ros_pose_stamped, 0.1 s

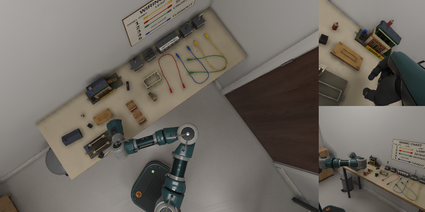R 484 -328 100, 5 -12 -99, 88 -46 10, 9, tips 15 30 125, 16 64 126, 6 44 74, -10 40 66, -21 39 59. Base. Camera 276 -451 1277, 6 -9 -99, -84 -54 0
pose: {position: {x: 0.4839, y: -0.3278, z: 0.0997}, orientation: {x: 0.856, y: 0.513, z: -0.012, w: 0.065}}
gripper: {position: 0.0088}
thumb: {thumb_x: 0.0149, thumb_y: 0.0301, thumb_z: 0.1246}
index: {index_x: 0.0156, index_y: 0.0637, index_z: 0.1256}
middle: {middle_x: 0.0061, middle_y: 0.0441, middle_z: 0.0739}
ring: {ring_x: -0.0099, ring_y: 0.0401, ring_z: 0.0659}
little: {little_x: -0.0210, little_y: 0.0394, little_z: 0.0595}
base: {forward: 0.0000, left: 0.0000, turn_left: 0.000}

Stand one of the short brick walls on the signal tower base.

pose: {position: {x: 0.4807, y: -0.3646, z: 0.1001}, orientation: {x: 0.846, y: 0.514, z: -0.076, w: 0.118}}
thumb: {thumb_x: 0.0150, thumb_y: 0.0300, thumb_z: 0.1245}
index: {index_x: 0.0155, index_y: 0.0641, index_z: 0.1256}
middle: {middle_x: 0.0060, middle_y: 0.0442, middle_z: 0.0736}
ring: {ring_x: -0.0100, ring_y: 0.0400, ring_z: 0.0660}
little: {little_x: -0.0214, little_y: 0.0394, little_z: 0.0589}
base: {forward: 0.0001, left: -0.0002, turn_left: 0.000}
